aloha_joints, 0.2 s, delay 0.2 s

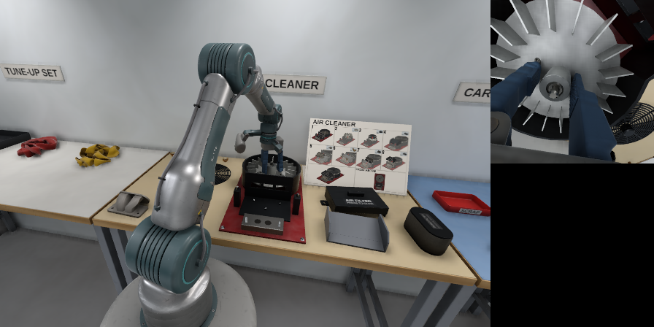R joints 41 32 91 0 57 -37, 470 -387 73, -1 0 -100, 8 100 0, 52. Torso joints 108. Base. Camera -322 -41 536, 85 -27 -45, -29 -96 2
[0.720, 0.559, 1.595, -0.005, 0.988, -0.639, 0.58, 0.108, 0.000, 0.000, 0.000]

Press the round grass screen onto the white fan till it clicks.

[0.719, 0.515, 1.543, -0.004, 1.084, -0.643, 0.58, 0.108, 0.000, 0.000, 0.000]
